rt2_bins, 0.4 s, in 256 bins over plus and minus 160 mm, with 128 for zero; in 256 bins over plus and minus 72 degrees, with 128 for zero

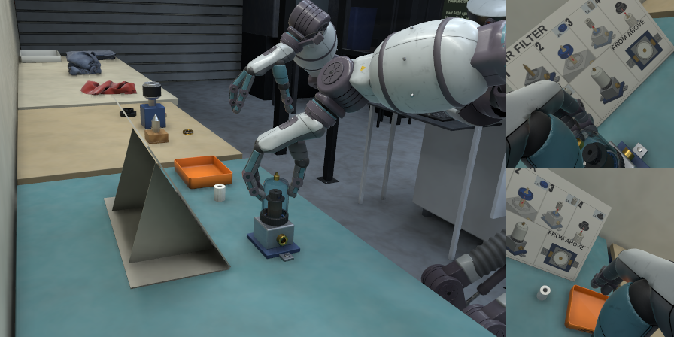R 748 -145 1031, 0 0 -100, 100 0 0, 119, tips 21 -14 152, 30 130 154, 6 130 155. L 774 185 931, 0 -1 -100, -100 3 0, 46, tips 22 -24 153, 34 -90 155, 8 -91 154. Camera 966 1044 1293, -15 -93 -34, -99 15 4

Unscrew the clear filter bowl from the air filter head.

0 128 128 128 128 128 128 0 128 128 128 128 128 128 128 128 128 129 129 129 127 129 206 187 128 128 128 128 128 128 128 128 128
